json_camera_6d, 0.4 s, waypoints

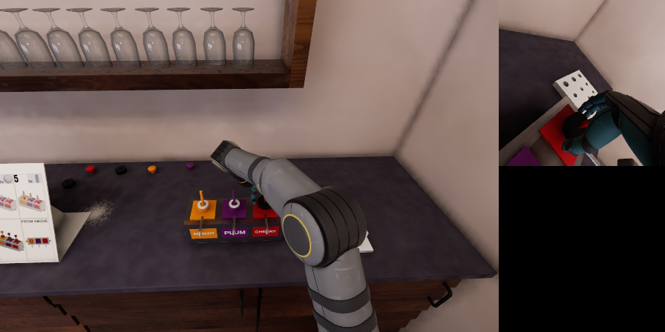R 48 106 701, 0 78 63, 99 -8 10, 50, tips 13 8 105, 18 71 106, 3 70 105. Base. Camera 663, 0 -78 -63
{"arm": {"position": [0.048, 0.106, 0.701], "rotation": [-0.134, -0.622, 0.771, 0.991, -0.084, 0.104], "gripper": 0.050, "thumb": [0.013, 0.008, 0.105], "index": [0.018, 0.071, 0.106], "middle": [0.003, 0.070, 0.105]}, "base": [0.000, 0.000, 0.000]}

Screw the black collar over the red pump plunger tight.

{"arm": {"position": [0.047, 0.108, 0.699], "rotation": [-0.921, -0.245, 0.302, 0.389, -0.578, 0.718], "gripper": 0.050, "thumb": [0.012, 0.008, 0.105], "index": [0.018, 0.070, 0.106], "middle": [0.003, 0.070, 0.105]}, "base": [0.000, 0.000, 0.000]}
